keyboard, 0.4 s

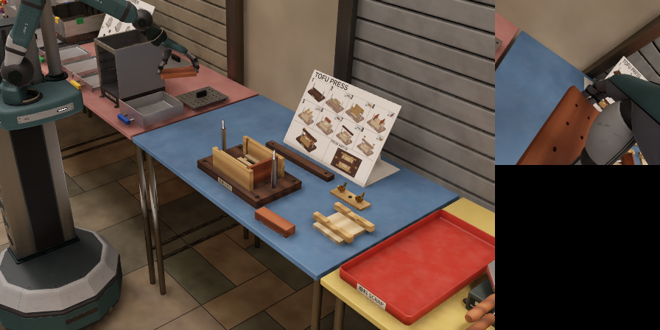R -264 873 2174, 4 100 -8, 96 -1 26, 96, tips 16 -26 116, 21 115 118, 4 114 123. Base. Camera 1965, 0 51 86, 100 1 0

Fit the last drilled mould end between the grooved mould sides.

B -28 0 -0.1
